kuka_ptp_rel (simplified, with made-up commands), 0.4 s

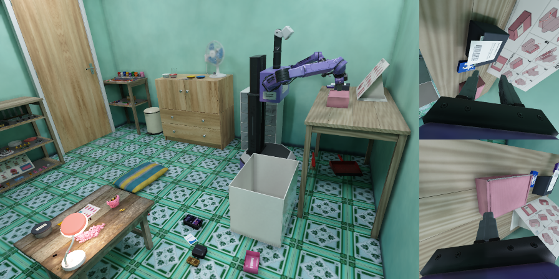R joints 129 58 63 94 -19 -87 48, 531 -208 563, 10 54 -83, -16 83 53, 0. L joints 121 100 88 134 -60 -76 -32, 450 303 583, 67 -35 -65, 72 14 68, 45. Torso joints 534. Base. Camera 564 -2006 950, -47 78 -40, 87 49 -7

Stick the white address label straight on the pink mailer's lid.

R: PTP_REL {A1 0.21, A2 0.11, A3 -0.21, A4 0.03, A5 0.12, A6 0.03, A7 0.41}
L: PTP_REL {A1 -0.49, A2 7.25, A3 -4.13, A4 1.44, A5 1.12, A6 3.10, A7 -14.27}
L: GRIP(48.5)
